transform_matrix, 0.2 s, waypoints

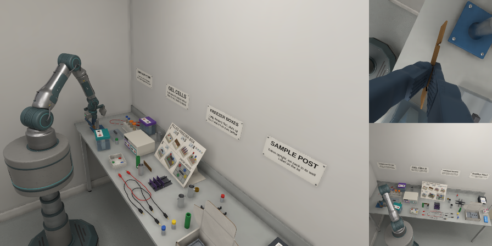R 417 356 970, -3 23 -97, 98 21 1, 1. Base. Camera -14 -1431 1920, 55 70 -45, 81 -58 8
matrix: -0.203 0.979 -0.034 0.417 0.950 0.205 0.233 0.356 0.235 0.015 -0.972 0.970; gripper: 0.001
base: 0.000 0.000 0.000

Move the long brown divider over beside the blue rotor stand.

matrix: -0.201 0.979 -0.029 0.416 0.950 0.202 0.239 0.359 0.240 0.021 -0.970 0.934; gripper: 0.000
